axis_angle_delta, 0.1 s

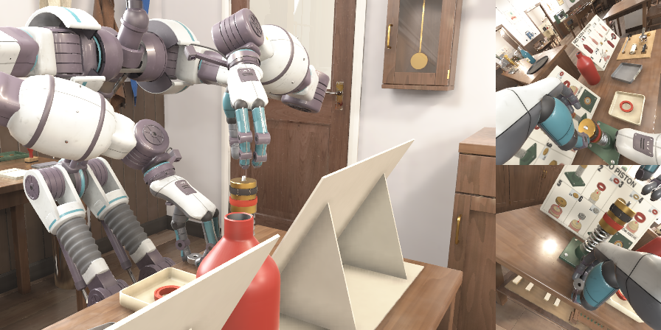R 574 -266 20, -1 0 -100, 100 2 -1, 21, tips 20 37 152, 34 77 154, 9 79 154. L 681 -254 243, -1 0 -100, -77 64 0, 60, tips 21 -18 154, 30 -99 155, 6 -98 154. Base. Camera 1177 -997 408, -53 82 -20, 84 55 1

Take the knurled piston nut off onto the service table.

right position: 0.0 0.0 -0.1; rotation: 0.07 0.87 0.50 0.1; gripper: 0.6; thumb: 0.4 3.0 -1.1; index: -0.3 -1.4 -0.5; middle: -0.1 -1.7 -0.7
left position: 0.1 0.1 0.0; rotation: -0.95 -0.30 0.05 0.1; thumb: 0.0 0.0 0.0; index: 0.0 0.0 0.0; middle: 0.0 0.0 0.1
base: 0.0 0.0 0.0
